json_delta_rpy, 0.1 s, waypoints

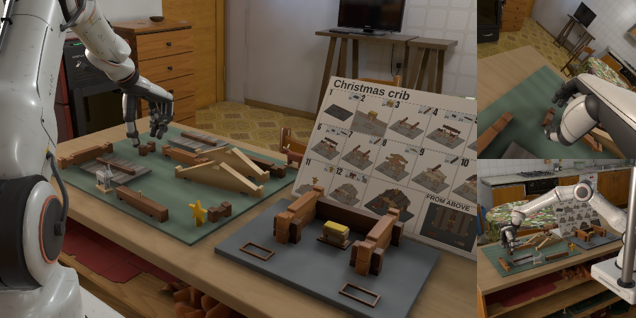R 673 485 61, 0 1 -100, 99 13 0, 61, tips 21 25 176, 34 108 178, 9 108 178, -14 57 94, -30 56 85. Base. Camera -101 -455 502, 72 57 -39, 62 -78 1

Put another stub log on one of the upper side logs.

{"arm": {"position": {"x": 1.2, "y": -1.6, "z": 0.0}, "rotation": {"roll": 0.0, "pitch": 0.0, "yaw": 0.6}, "thumb": {"thumb_x": 0.2, "thumb_y": 1.5, "thumb_z": -0.3}, "index": {"index_x": 0.0, "index_y": -0.6, "index_z": 0.0}, "middle": {"middle_x": -0.1, "middle_y": -0.5, "middle_z": -0.1}, "ring": {"ring_x": -0.1, "ring_y": 0.0, "ring_z": 0.0}, "little": {"little_x": -0.3, "little_y": 0.0, "little_z": 0.4}}, "base": {"forward": 0.1, "left": -0.8, "turn_left": 0.0}}
